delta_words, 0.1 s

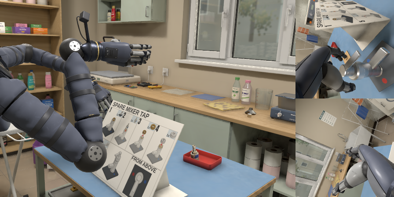R -50 24 984, 40 -10 91, 91 17 -38, 96, tips 15 -12 123, 21 106 124, 4 106 125, -13 107 122, -28 104 102. L -193 351 1298, 31 92 25, -61 0 79, 76, tips 15 -1 124, 24 -92 125, 6 -92 125, -10 -41 66, -22 -40 59. Base. Camera 527, 1 21 98, 100 -3 0

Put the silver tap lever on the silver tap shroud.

R right 0 L left 1 up 6 near 1t500500500i500500500m500500500r500500500l500500501 B500500500
